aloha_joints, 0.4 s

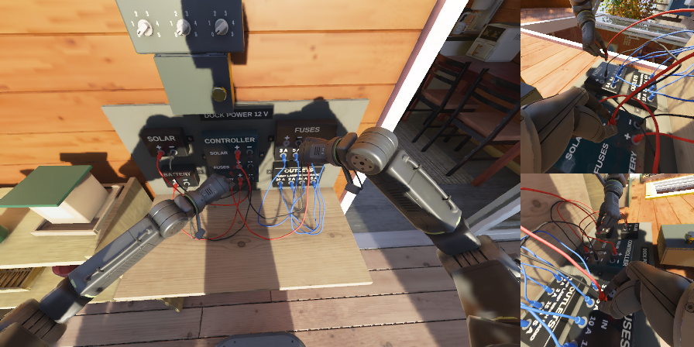R joints 39 45 -30 124 51 -70 -39, 538 -163 292, 68 -17 -72, 25 97 0, 1, tips 10 28 104, 14 47 105, 6 38 53, -8 36 47, -18 35 43. L joints 22 43 -43 114 32 -16 -15, 534 71 191, 73 -29 -62, -22 76 -61, 0, tips 12 -31 105, 15 -50 106, 6 -38 53, -8 -36 47, -18 -35 43. Torso joints 687. Base. Camera 134 -5 654, 70 -4 -71, -6 -100 0
[0.382, 0.744, -0.744, 1.992, 0.560, -0.277, -0.268, 0.00, 0.012, -0.031, 0.105, 0.015, -0.050, 0.106, 0.006, -0.038, 0.053, -0.008, -0.036, 0.047, -0.018, -0.035, 0.043, 0.678, 0.788, -0.517, 2.165, 0.883, -1.219, -0.687, 0.02, 0.010, 0.028, 0.104, 0.014, 0.047, 0.105, 0.006, 0.038, 0.053, -0.008, 0.036, 0.047, -0.018, 0.035, 0.043, 0.687, 0.000, 0.000, 0.000]

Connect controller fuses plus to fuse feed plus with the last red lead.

[0.974, 0.768, -1.450, 1.587, 0.730, 0.330, -0.135, 0.00, 0.016, -0.053, 0.096, 0.017, -0.028, 0.097, 0.006, -0.038, 0.053, -0.008, -0.036, 0.047, -0.018, -0.035, 0.043, 0.819, 0.654, -0.614, 1.881, 1.096, -1.137, -1.033, 0.00, 0.018, 0.049, 0.096, 0.018, 0.027, 0.096, 0.006, 0.038, 0.053, -0.009, 0.035, 0.047, -0.018, 0.035, 0.043, 0.687, 0.000, 0.000, 0.000]
